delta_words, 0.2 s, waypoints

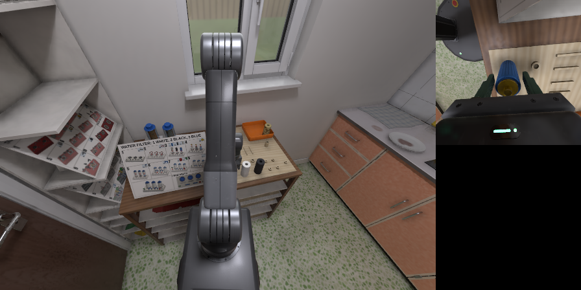R 74 698 480, 0 100 0, -23 0 97, 62. Base. Camera 777, 0 72 69, 100 0 0

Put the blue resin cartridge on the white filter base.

R right 0 close 40 B500500500
